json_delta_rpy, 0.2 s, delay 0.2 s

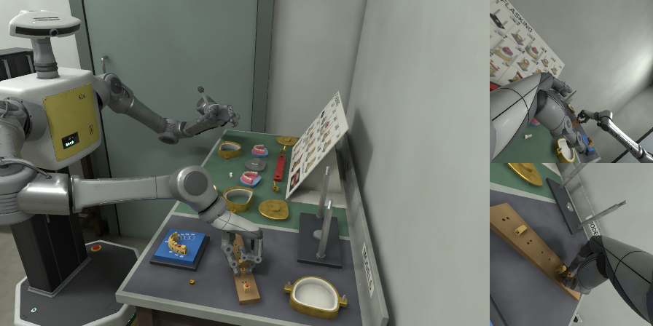R 819 -338 32, 16 -31 -94, 89 45 0, 2, tips 16 37 134, 17 62 135, 7 47 79, -11 44 70. L 570 162 193, 3 -100 -2, -99 -2 -17, 104, tips 9 10 133, 25 -112 135, 7 -113 135, -11 -113 131. Camera 952 -893 587, -22 87 -45, 96 27 4

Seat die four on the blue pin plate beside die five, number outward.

{"right": {"position": {"x": -0.7, "y": 0.5, "z": 9.7}, "grip": 0.00, "middle": {"middle_x": 0.1, "middle_y": 0.2, "middle_z": -2.0}, "ring": {"ring_x": 0.0, "ring_y": 0.0, "ring_z": -1.4}}}
